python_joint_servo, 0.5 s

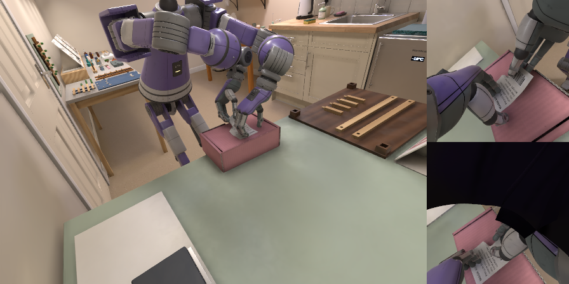R joints 119 3 -116 101 86 -99 -94, 435 -50 897, 68 -32 -65, -71 -51 -49, 14, tips 15 33 124, 21 61 125, 4 62 125, -13 57 122. L joints 93 16 -71 70 93 -75 -60, 515 -37 876, 2 6 -100, 30 95 6, 47, tips 15 -16 124, 21 -77 125, 4 -77 125, -12 -78 121. Torso joints 426. Base. Camera 949 -505 1261, -68 48 -56, 64 75 -14
right.servo_j([2.085, 0.053, -2.021, 1.759, 1.492, -1.734, -1.646])
right.gripper.move(0.014)
right.move_thumb(0.015, 0.033, 0.124)
right.move_index(0.021, 0.061, 0.125)
right.move_middle(0.004, 0.062, 0.125)
right.move_ring(-0.013, 0.057, 0.122)
left.servo_j([1.618, 0.276, -1.237, 1.230, 1.626, -1.315, -1.056])
left.gripper.move(0.047)
left.move_thumb(0.015, -0.016, 0.124)
left.move_index(0.021, -0.077, 0.125)
left.move_middle(0.004, -0.077, 0.125)
left.move_ring(-0.012, -0.078, 0.121)
torso.move(0.426)
base.move(0.000, 0.000, 0.000)

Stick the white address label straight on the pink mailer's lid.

right.servo_j([2.083, 0.043, -2.017, 1.746, 1.495, -1.737, -1.651])
right.move_ring(-0.013, 0.058, 0.122)
left.servo_j([1.616, 0.274, -1.241, 1.222, 1.622, -1.315, -1.058])
left.move_index(0.021, -0.078, 0.125)
left.move_middle(0.004, -0.078, 0.126)
